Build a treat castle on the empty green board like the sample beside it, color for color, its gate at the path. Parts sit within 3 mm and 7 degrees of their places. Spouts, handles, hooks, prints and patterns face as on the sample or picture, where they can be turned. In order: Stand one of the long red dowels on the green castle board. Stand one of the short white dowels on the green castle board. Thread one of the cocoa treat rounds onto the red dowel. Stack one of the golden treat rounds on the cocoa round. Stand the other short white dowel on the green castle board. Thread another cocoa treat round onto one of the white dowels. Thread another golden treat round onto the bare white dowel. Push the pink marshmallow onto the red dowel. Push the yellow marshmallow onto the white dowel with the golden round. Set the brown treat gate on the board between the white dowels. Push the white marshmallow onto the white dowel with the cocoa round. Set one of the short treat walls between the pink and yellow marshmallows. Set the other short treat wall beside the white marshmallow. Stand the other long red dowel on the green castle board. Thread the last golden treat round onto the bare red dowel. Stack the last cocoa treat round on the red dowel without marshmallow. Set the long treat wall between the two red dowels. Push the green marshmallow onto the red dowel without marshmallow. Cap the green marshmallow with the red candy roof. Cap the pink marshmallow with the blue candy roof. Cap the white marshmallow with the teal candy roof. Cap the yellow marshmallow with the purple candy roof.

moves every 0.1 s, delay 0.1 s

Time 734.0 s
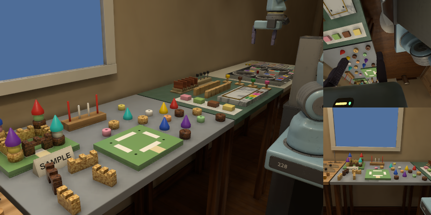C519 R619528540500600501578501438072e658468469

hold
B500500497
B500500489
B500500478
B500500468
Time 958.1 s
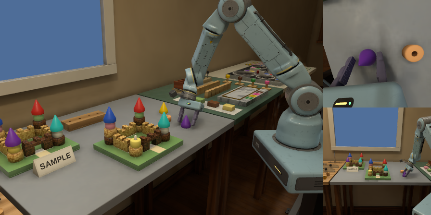C519 R522607509470586459419500559054e566492499

R501503500
hold
hold
hold
R500500500500500500496
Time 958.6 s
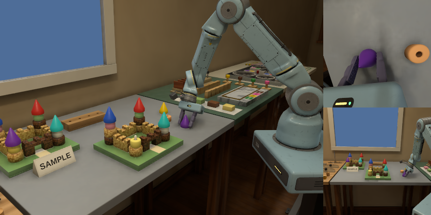C519 R522608509470586459419500559041e565493500

hold
hold
R501493500
R500483499
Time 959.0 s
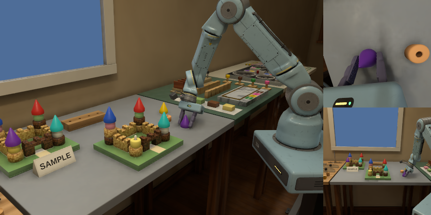C519 R522608509470586459419500559041e565493500

R499471498
R496462495
R492457488
R487458480
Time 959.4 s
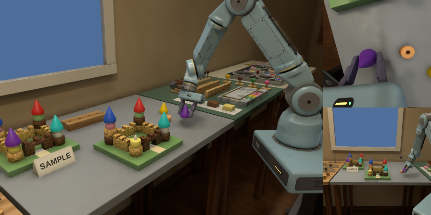C519 R521591507470586459419500559041e574484493

R481467470
R476474463501499500500
R473481458
R471485456
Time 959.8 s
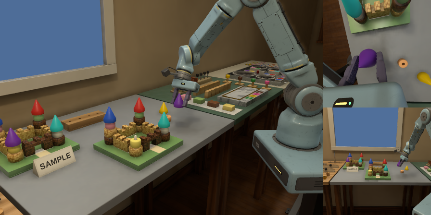C519 R513580494471587460419500559041e578480485

R470487455500500501500
R471488455
R472488455500499501500
R470487455
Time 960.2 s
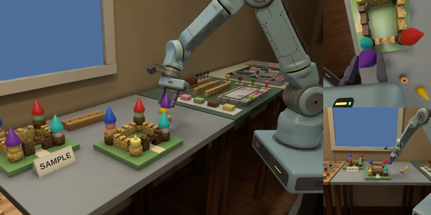C519 R500574474470587460419499558041e577480475

R470488454
R472492456
R475502462500499501500
R480512470
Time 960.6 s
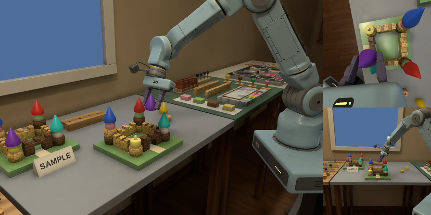C519 R487570454470587460418499558041e573484465

R487521480
R493524489
R497519496
R499511499
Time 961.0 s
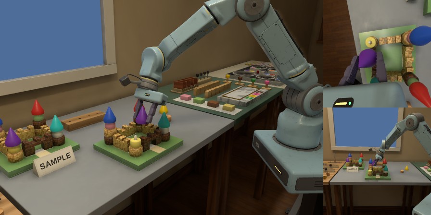C519 R482579447470586460418498557041e566490461

R501504500
hold
hold
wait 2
R497501496
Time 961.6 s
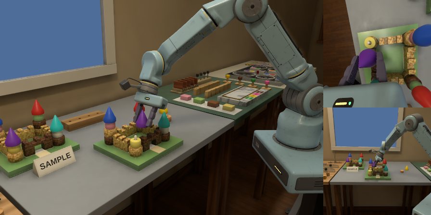C519 R482581446470586459418498557041e565491461

R493502491501500500500
R489505485
R488507483
R492508488
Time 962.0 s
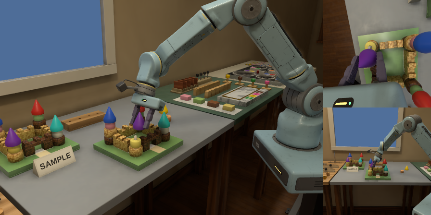C519 R479582442470587460418498557041e562494457

R496509495
R499507499
R500506500
R500507500
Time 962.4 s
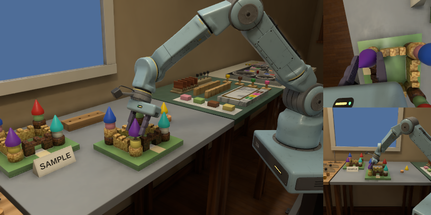C519 R477586439470587460418498557041e560496456

R500509500
R500509500
R500507500
R499506500
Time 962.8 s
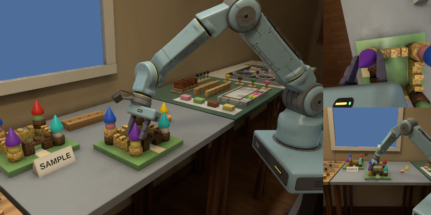C519 R477589439470587460418498557041e559497456

hold
R500504500
hold
hold
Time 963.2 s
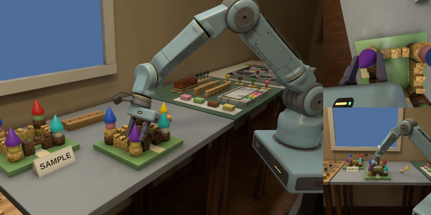C519 R477590439470586460418498557041e558498457

R499501500
R499500501501500500510
hold
R500500500
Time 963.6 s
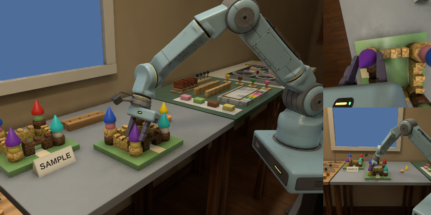C519 R477590440470587460418498557044e558498456

hold
hold
R499499501
R498497502
R498493502
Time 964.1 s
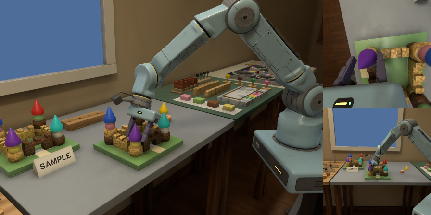C519 R477590440470587460418498557051e558498456

R500487500
R505476500
R509466501
R512459502499500499500
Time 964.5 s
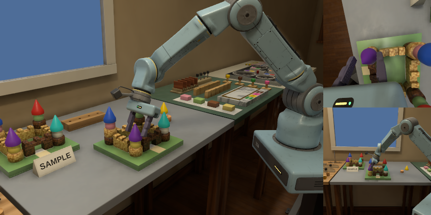C519 R477584440470587460418498557051e561495456

R514456501
R515456501
R514459500500500499500
R510468501
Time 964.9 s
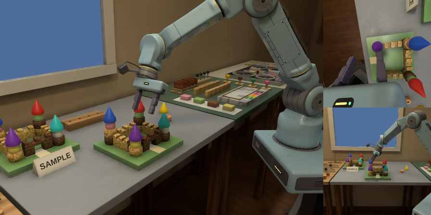C519 R483565441471587460418499557051e572486458

R507478501
R505490501
hold
hold
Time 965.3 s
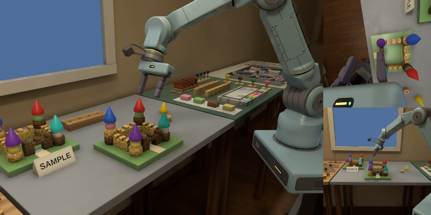C519 R487555441471587460418499557051e578482459

R500501500499500500500
hold
R500500500
hold
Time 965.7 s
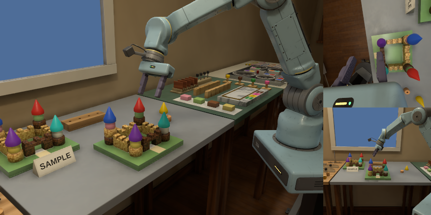C519 R487555441471587459418500557051e578482459

hold
hold
hold
hold
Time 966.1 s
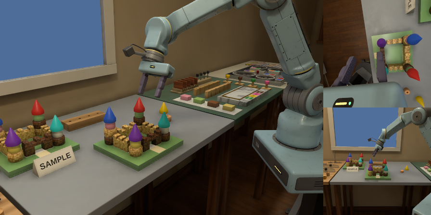C519 R487555441471587459418500557051e578482459

hold
hold
hold
hold
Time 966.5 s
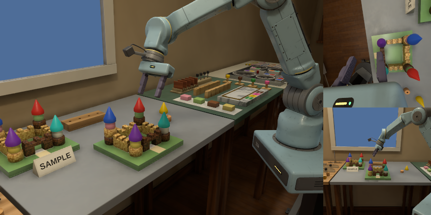C519 R487555441471587459418500557051e578482459

done
